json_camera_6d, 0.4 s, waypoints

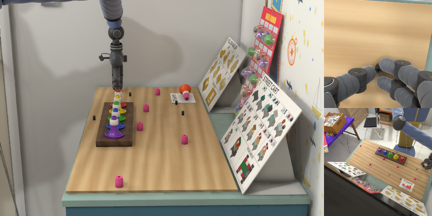R -220 -109 2429, -1 95 32, -4 -32 95, 2, tips 0 -14 176, 15 11 178, -15 9 178. Base. Camera 695, 1 -95 -31
{"arm": {"position": [-0.220, -0.109, 2.429], "rotation": [-0.999, 0.005, -0.042, -0.042, -0.318, 0.947], "gripper": 0.002, "thumb": [0.000, -0.014, 0.176], "index": [0.015, 0.011, 0.178], "middle": [-0.015, 0.009, 0.178]}, "base": [0.000, 0.000, 0.000]}

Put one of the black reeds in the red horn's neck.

{"arm": {"position": [-0.197, -0.129, 2.279], "rotation": [-0.999, 0.003, -0.043, -0.042, -0.310, 0.950], "gripper": 0.000, "thumb": [0.000, -0.011, 0.176], "index": [0.015, 0.006, 0.176], "middle": [-0.015, 0.009, 0.177]}, "base": [0.000, 0.000, 0.000]}
